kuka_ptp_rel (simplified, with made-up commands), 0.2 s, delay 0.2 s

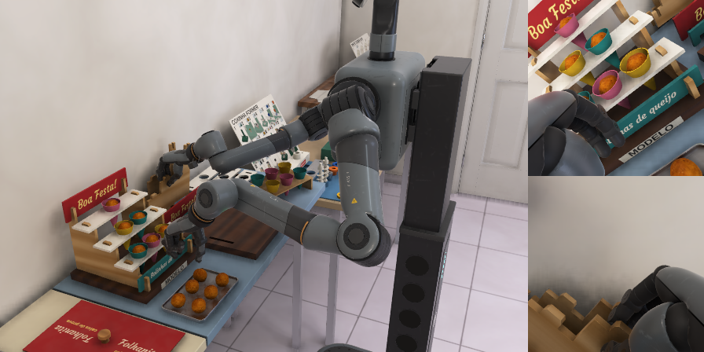R joints 45 8 -60 65 -11 -57 77, 690 73 128, 34 2 -94, 94 3 34, 3, tips 17 39 122, 25 59 124, 6 58 123, -13 57 121. L joints -29 41 3 131 27 -60 19, 410 378 112, -1 0 -100, -100 -3 1, 46, tips 16 -15 124, 26 -78 125, 6 -78 124, -13 -40 67. Torso joints 742. Base. Camera -256 1287 837, 40 -81 -42, -90 -44 -1

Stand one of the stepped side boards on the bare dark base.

R: PTP_REL {A1 0.26, A2 0.82, A3 1.06, A4 3.14, A5 1.26, A6 -2.16, A7 -2.44}
R: GRIP(0.0)
L: PTP_REL {A1 0.05, A2 0.00, A3 -0.04, A4 -0.01, A5 -0.04, A6 -0.03, A7 0.03}
L: GRIP(46.2)
